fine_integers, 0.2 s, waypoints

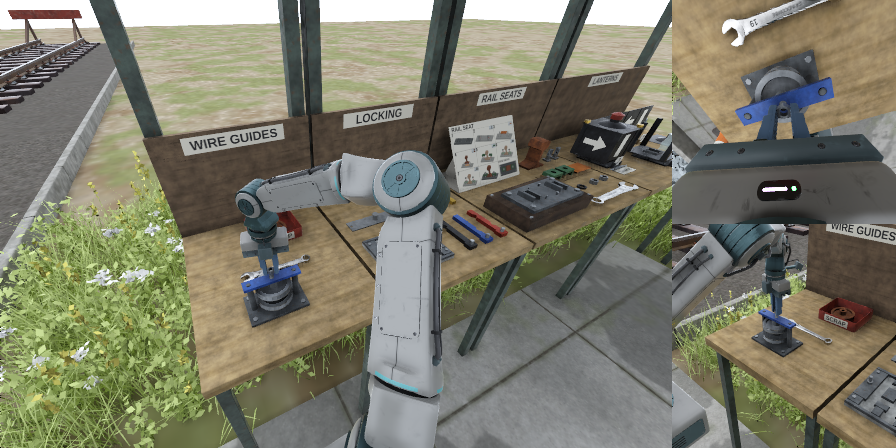R 570 0 939, 1 -1 -100, -28 -96 1, 18. Base. Camera 0 109 1504, 70 -38 -60, -48 -88 0
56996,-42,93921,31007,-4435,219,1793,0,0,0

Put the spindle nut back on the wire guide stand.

57011,-35,93194,31006,-4433,214,0,4,0,2
